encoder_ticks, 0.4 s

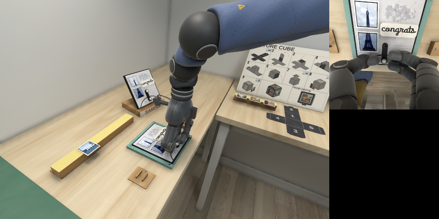R joints 0 132 -7 113 -66 35 -134, 534 -643 23, -1 0 -100, -31 -95 0, 18, tips 0 -21 159, 15 18 159, -15 20 161. Torso joints 314. Base. Camera 517 -213 415, 12 -84 -52, -98 -18 7
2051,3549,1969,3336,1301,2449,527,18,0,-21,159,15,18,159,-15,20,161,314,0,0,2048

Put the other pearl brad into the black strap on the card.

2052,3553,1970,3333,1299,2454,524,18,0,-22,159,15,19,159,-15,20,160,314,0,0,2048
